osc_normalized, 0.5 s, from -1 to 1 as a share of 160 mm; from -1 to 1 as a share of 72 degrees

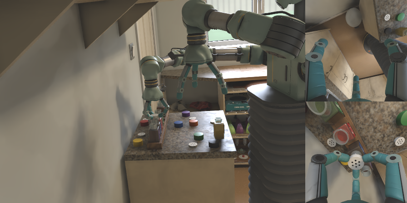R 630 -119 115, 0 0 -100, -34 94 0, 33, tips 0 -25 132, 21 12 131, -21 12 131. L 483 225 317, 0 0 -100, 0 -100 0, 142, tips 0 82 147, 71 -41 147, -71 -41 147. Base. Camera 660 1161 568, -2 -96 -28, -99 5 -10

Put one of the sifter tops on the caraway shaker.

[0.002, 0.006, -0.078, 0.000, 0.000, 0.000, 0.74, 0.000, 0.000, 0.000, 0.007, -0.007, 0.003, 0.000, 0.000, 0.000, 0.000, 0.000, 0.000, 0.000, 0.000, 0.000, -1.00, 0.000, 0.000, 0.000, 0.000, 0.000, 0.000, 0.000, 0.000, 0.000, 0.000, 0.000, 0.000]
